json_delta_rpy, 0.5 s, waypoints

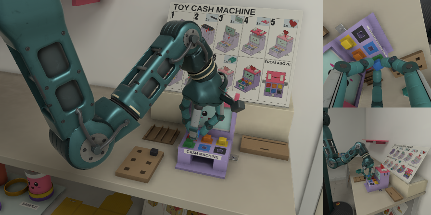R 451 56 98, 1 16 -99, -94 34 4, 17, tips 0 -16 152, 14 8 152, -15 9 152. Base. Camera 31 -450 456, 49 77 -42, 85 -52 3

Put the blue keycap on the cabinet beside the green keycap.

{"arm": {"position": {"x": 20.4, "y": -12.6, "z": -18.0}, "rotation": {"roll": 1.2, "pitch": -0.9, "yaw": 0.0}, "grip": 0.01, "thumb": {"thumb_x": 0.0, "thumb_y": 11.9, "thumb_z": -6.1}, "index": {"index_x": -14.8, "index_y": -8.3, "index_z": -8.9}, "middle": {"middle_x": 15.0, "middle_y": -10.0, "middle_z": -9.0}}, "base": {"forward": 0.1, "left": 0.0, "turn_left": 0.0}}
